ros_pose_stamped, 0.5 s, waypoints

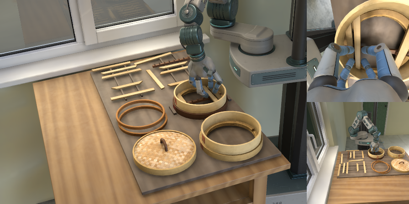R 314 188 65, -24 -5 -97, 82 -55 -17, 36, tips 0 -28 157, 28 0 158, 0 28 157, -28 0 157. Base. Camera 622 1754 1045, -4 -84 -54, -99 11 -8
pose: {position: {x: 0.3141, y: 0.1883, z: 0.0647}, orientation: {x: -0.872, y: -0.475, z: 0.116, w: 0.034}}
gripper: {position: 0.0364}
thumb: {thumb_x: 0.0000, thumb_y: -0.0277, thumb_z: 0.1571}
index: {index_x: 0.0275, index_y: 0.0000, index_z: 0.1575}
middle: {middle_x: 0.0000, middle_y: 0.0276, middle_z: 0.1574}
ring: {ring_x: -0.0276, ring_y: 0.0000, ring_z: 0.1572}
base: {forward: 0.0000, left: 0.0000, turn_left: 0.000}

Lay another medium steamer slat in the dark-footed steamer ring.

pose: {position: {x: 0.3302, y: 0.1537, z: 0.1129}, orientation: {x: -0.771, y: -0.629, z: 0.094, w: 0.027}}
gripper: {position: 0.0365}
thumb: {thumb_x: 0.0000, thumb_y: -0.0283, thumb_z: 0.1568}
index: {index_x: 0.0273, index_y: 0.0000, index_z: 0.1575}
middle: {middle_x: 0.0000, middle_y: 0.0280, middle_z: 0.1568}
ring: {ring_x: -0.0277, ring_y: 0.0000, ring_z: 0.1572}
